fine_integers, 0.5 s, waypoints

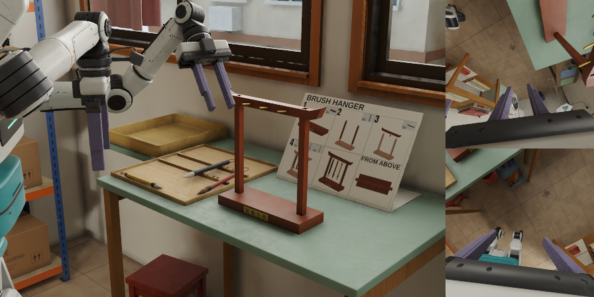R 351 -127 305, 0 0 -100, 0 -100 0, 128. L 621 51 360, 23 -61 -76, 93 37 -1, 40. Base. Camera 479 -1298 679, 10 95 -30, 99 -11 -1
35051,-12708,30543,-31398,-5,-7,12800,62091,5135,35984,14094,20764,-5260,4035,0,0,0

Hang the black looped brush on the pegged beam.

35062,-12699,30539,-31398,-6,-4,12800,61244,10228,31883,16204,19399,-3316,3035,-22,0,-2
